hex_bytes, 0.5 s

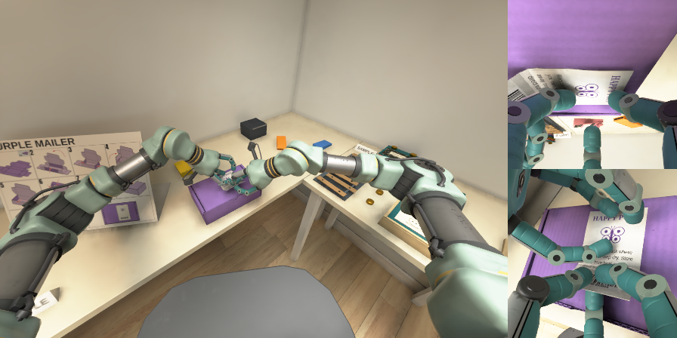R -62 419 415, -73 64 24, 68 69 24, 7, tips 0 -9 146, 11 5 147, -10 8 147. L -99 425 473, 50 79 36, -82 30 49, 37, tips 0 26 146, 23 -13 146, -24 -14 147. Base. Head -7 40. Camera 514, 0 65 76, 100 0 0

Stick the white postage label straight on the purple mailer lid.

802805808800800800CDA80079A7FF83982C7FF7708387FA7FF803803800800800B0D800811800800800800800800800800800800800800
